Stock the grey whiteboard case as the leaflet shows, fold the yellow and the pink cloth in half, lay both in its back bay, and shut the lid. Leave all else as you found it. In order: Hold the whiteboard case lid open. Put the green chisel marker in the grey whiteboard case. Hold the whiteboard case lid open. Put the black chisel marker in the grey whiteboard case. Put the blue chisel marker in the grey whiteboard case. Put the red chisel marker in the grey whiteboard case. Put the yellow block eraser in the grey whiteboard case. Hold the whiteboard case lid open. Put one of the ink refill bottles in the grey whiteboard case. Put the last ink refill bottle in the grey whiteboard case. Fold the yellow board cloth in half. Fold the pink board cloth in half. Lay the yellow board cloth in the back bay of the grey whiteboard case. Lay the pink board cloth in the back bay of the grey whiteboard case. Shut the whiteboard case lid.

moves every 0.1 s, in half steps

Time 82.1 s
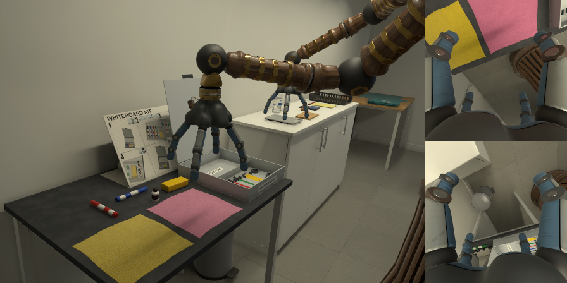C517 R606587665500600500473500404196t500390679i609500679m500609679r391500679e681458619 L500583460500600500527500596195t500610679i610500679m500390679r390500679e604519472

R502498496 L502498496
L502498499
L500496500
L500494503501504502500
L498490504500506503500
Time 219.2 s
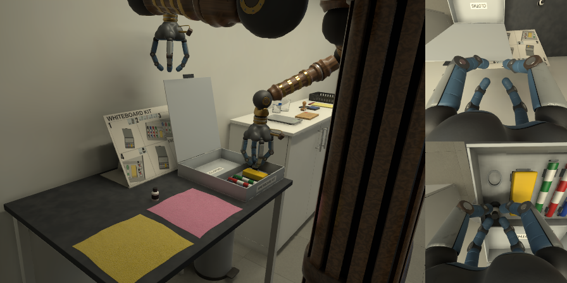C517 R557627580500600499400500491028t500476679i524500679m500524679r475501678e647505595 L457528589500600501509501400049t500534679i535500679m500465679r465500679e453472485

hold
Rr496498502
hold
R501496498r497498502 L504498493t500498500i498500500m500502500r502500500
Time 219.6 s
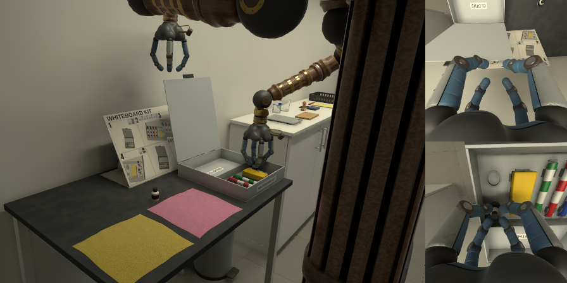C517 R557627580500600499400500491028t500476679i524500679m500524679r474501679e647505595 L457528589500600501509501400049t500534679i535500679m500465679r465500679e453472485

R503482499r498498502e499480506 L517498482t500497499i495500498m500505498r505500498
R505464503500498500500t500496500i503500500m500503500r496498501 L533500468t500499500i498500500m500502500r502500500
R519448516500488500500t500491500i509500500m500509500r493499500 L551504449
R536440533500480500500t500486500i514500500m500514500r489501499 L564512431
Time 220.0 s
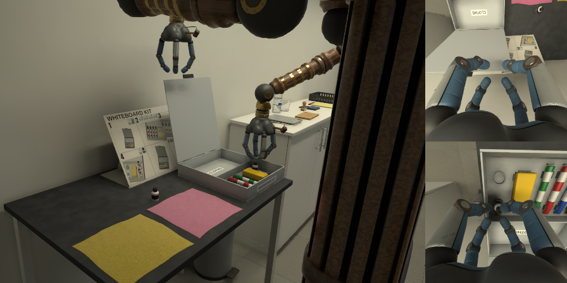C517 R560619583500600500401500485039t500470679i528500678m500528679r469499680e649498595 L466530582499600501509501400045t500533679i533500679m500468679r467500679e448474480

R549450547500472500500t500483500i518500500m500518500r486501499 L564522419e459524459
R558468555500468500500t500487500m500514500r488501499 L556534417e462526461
R560482559500466500500 L543550416e463534460
R559488561500466500500 L530562418e461542456
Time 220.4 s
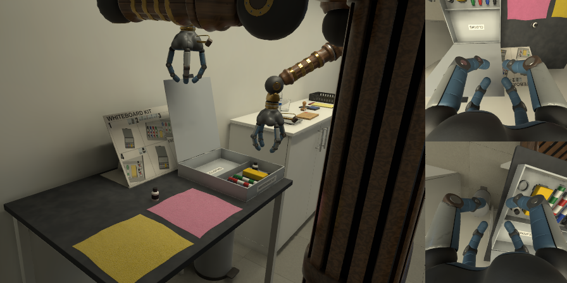C517 R573612595500600499408500462069t500455679i544500678m500544679r456500679e656482592 L477539564499600501509502400046t500533679i533500679m500467679r467500679e438479469

R558490560500466500500r499500500 L512572421498498496500e465546453
R558492560502466501500 L497578426
R560494559503466499500 L485582431
R561492557501466498500e513470489 L479582434
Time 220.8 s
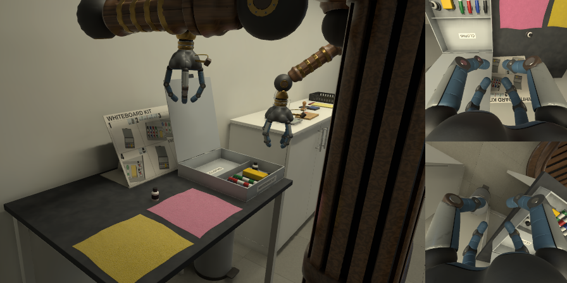C517 R585611609500600500421500439070t500455679i544500678m500544679r455500679e662473588 L476556549500600501510501401046t500533679i533500679m500467679r467500679e430490457

R558492555500468500500e507474492 L477584437
R553492552500470500500 L474584438
R543494542503476499500 L474584438
R529496526503484499500 L474582438e484544444
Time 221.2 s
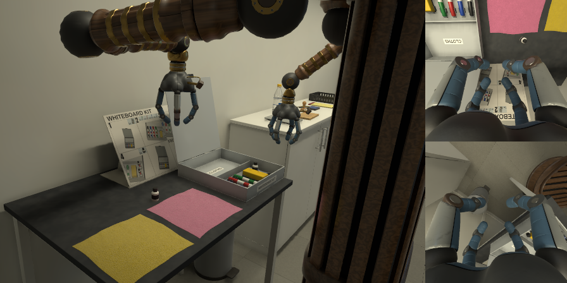C517 R596610620500600500435500424070t500455679i544500678m500544679r455500679e665468586 L470575537501600501510500400046t500533679i533500679m500467679r467500679e424501444

R514498511500492500500 L474584438e488542446
L473584440e491542446
R501498498 L473584440e493544445
L474582438e494540443
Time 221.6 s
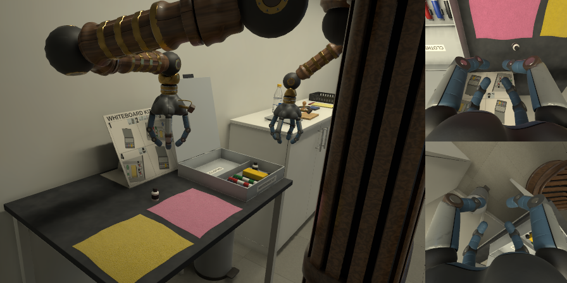C517 R597610621500600499436499423070t500455679i544500678m500544679r455500679e665468585 L464594524501600500510500400046t500533679i533500679m500467679r467500679e422510430

L474582438
L475582441
L474578442
L476572446e502526454
